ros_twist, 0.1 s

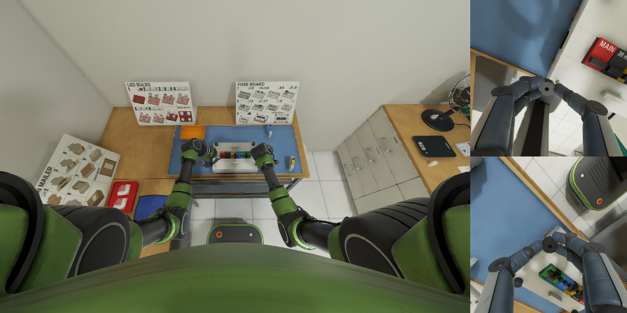R 518 -159 120, 0 1 -100, -77 63 1, 14, tips 0 -16 144, 12 14 145, -12 16 146. L 513 141 120, -1 2 -100, 34 -94 -2, 14, tips 0 16 144, 12 -15 146, -12 -17 146. Base. Head 0 63. Camera 96 0 1027, 45 0 -89, 0 -100 0

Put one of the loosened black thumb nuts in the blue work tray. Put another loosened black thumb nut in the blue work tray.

right_twist: {linear: {x: 0.006, y: -0.103, z: -0.008}, angular: {x: 0.03, y: 0.00, z: -1.79}}
right_gripper: {position: 0.000}
right_thumb: {thumb_x: 0.000, thumb_y: 0.010, thumb_z: -0.010}
right_index: {index_x: 0.000, index_y: 0.000, index_z: 0.000}
right_middle: {middle_x: 0.000, middle_y: 0.000, middle_z: 0.000}
left_twist: {linear: {x: 0.003, y: 0.049, z: -0.002}, angular: {x: 0.08, y: 0.00, z: -1.83}}
left_gripper: {position: 0.000}
left_thumb: {thumb_x: 0.000, thumb_y: 0.000, thumb_z: 0.000}
left_index: {index_x: 0.000, index_y: -0.012, index_z: 0.009}
left_middle: {middle_x: 0.000, middle_y: -0.010, middle_z: 0.000}
cmd_vel: {linear: {x: 0.000, y: 0.000}, angular: {z: 0.00}}
head: {pan: 0.00, tilt: 0.00}
